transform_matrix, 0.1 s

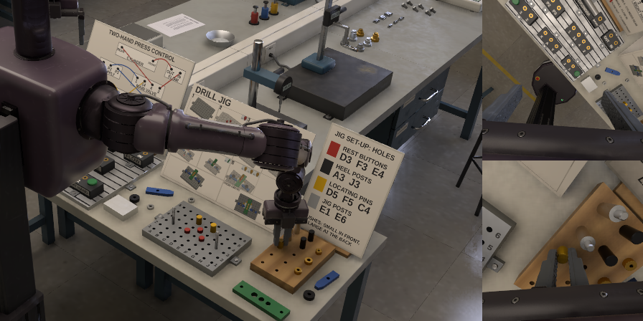R 463 -421 49, 0 0 -100, 64 -77 0, 14. L 367 249 454, 0 0 -100, 64 -77 0, 110. Base. Camera -858 -992 1274, 73 39 -57, 52 -85 8
right matrix: 0.767 0.641 -0.003 0.463 0.641 -0.767 -0.001 -0.421 -0.003 -0.001 -1.000 0.049; gripper: 0.014
left matrix: 0.768 0.641 0.001 0.367 0.641 -0.768 0.000 0.249 0.001 0.000 -1.000 0.454; gripper: 0.110
base: 0.000 0.000 0.000

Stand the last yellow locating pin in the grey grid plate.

right matrix: 0.767 0.641 -0.003 0.463 0.641 -0.767 -0.001 -0.420 -0.002 -0.001 -1.000 0.055; gripper: 0.007
left matrix: 0.768 0.641 0.002 0.367 0.641 -0.768 0.001 0.249 0.002 0.001 -1.000 0.454
